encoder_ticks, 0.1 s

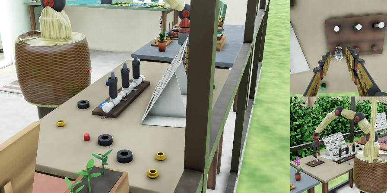R joints 2 39 29 68 0 44 14, 713 -28 78, 0 0 -100, 28 96 0, 41. Torso joints 274. Base. Camera 651 -1793 633, -8 92 -38, 100 8 -1
2075,2491,2378,2823,2047,2546,2205,41,274,0,0,2048

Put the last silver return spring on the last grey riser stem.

2075,2493,2379,2823,2047,2542,2204,41,274,0,0,2048
